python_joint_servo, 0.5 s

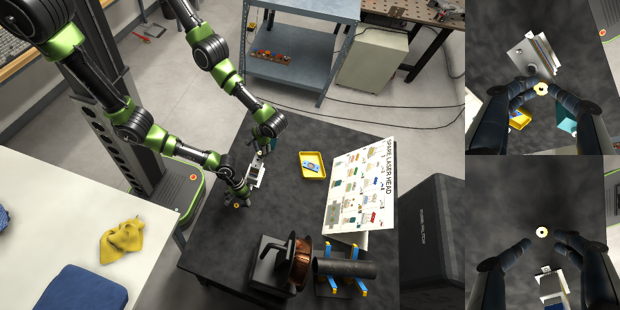R joints -7 12 60 -22 -39 -144, 572 -185 62, -3 0 -100, -96 26 3, 36, tips 0 -27 146, 12 26 146, -12 26 146. L joints -22 42 30 -10 -105 -15, 599 29 163, 9 -5 -99, -79 61 -11, 13, tips 0 16 144, 12 -13 145, -12 -16 146. Torso joints 843. Base. Camera 664 -604 1054, -16 53 -83, 94 34 4
right.servo_j([-0.124, 0.217, 1.049, -0.392, -0.674, -2.519])
right.gripper.move(0.036)
right.move_thumb(0.000, -0.027, 0.146)
right.move_index(0.012, 0.026, 0.146)
right.move_middle(-0.012, 0.026, 0.146)
left.servo_j([-0.383, 0.738, 0.525, -0.166, -1.828, -0.262])
left.gripper.move(0.013)
left.move_thumb(0.000, 0.016, 0.144)
left.move_index(0.012, -0.013, 0.145)
left.move_middle(-0.012, -0.016, 0.146)
torso.move(0.843)
base.move(0.000, 0.000, 0.000)

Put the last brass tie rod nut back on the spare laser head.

right.servo_j([-0.124, 0.218, 1.047, -0.391, -0.674, -2.520])
right.move_middle(-0.012, 0.026, 0.147)
left.servo_j([-0.459, 0.633, 0.704, -0.601, -1.634, -1.089])
left.gripper.move(0.000)
left.move_thumb(0.000, -0.007, 0.133)
left.move_index(0.012, 0.002, 0.138)
left.move_middle(-0.012, 0.003, 0.137)
